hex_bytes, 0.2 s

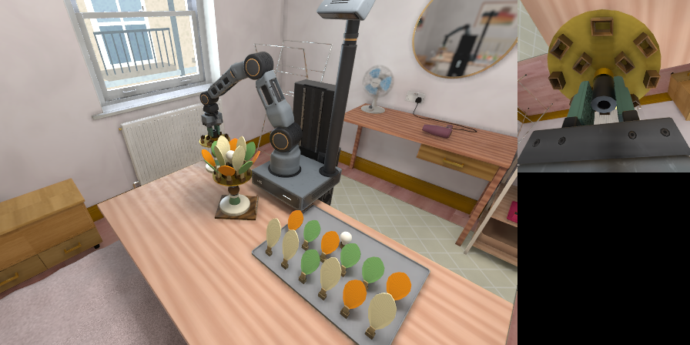R -247 553 1259, 1 100 0, -77 1 -63, 29. Base. Camera 1573, -1 54 84, 100 1 0

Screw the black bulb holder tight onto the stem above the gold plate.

7FF7FF8007F680ED31FFF800800800
